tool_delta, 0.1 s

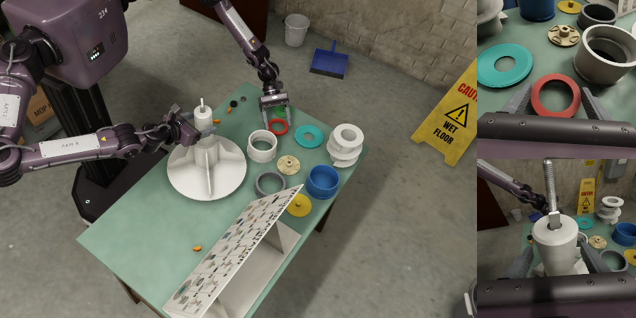R -90 944 808, 64 42 64, 71 0 -70, 77. L 181 1187 1009, 20 62 -76, -97 0 -25, 80. Base. Camera 1915, 2 82 58, 100 -2 0

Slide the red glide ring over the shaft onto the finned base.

R502503467500499500500 L530501476495500504492 B500500500
